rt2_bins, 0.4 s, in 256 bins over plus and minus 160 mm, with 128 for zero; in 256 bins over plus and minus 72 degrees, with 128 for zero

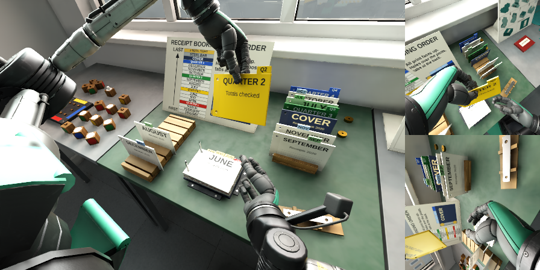R 400 167 879, 55 83 7, 45 -23 -86, 15, tips 15 32 124, 24 61 125, 6 62 125, -10 40 66, -21 39 60. L 493 243 1033, -40 -44 -80, -91 10 40, 0, tips 15 -40 124, 24 -52 126, 6 -53 125, -10 -42 56, -22 -42 51. Base. Head 38 36. Camera 152 54 1239, 52 50 -70, 60 -79 -12

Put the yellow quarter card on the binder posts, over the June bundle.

0 143 116 154 132 100 131 209 128 127 128 129 129 129 129 129 128 128 128 128 128 128 128 128 128 128 128 128 128 255 128 128 128 128 128 128 128 128 128 128 128 128 128 128 128 128 128 128 128 128
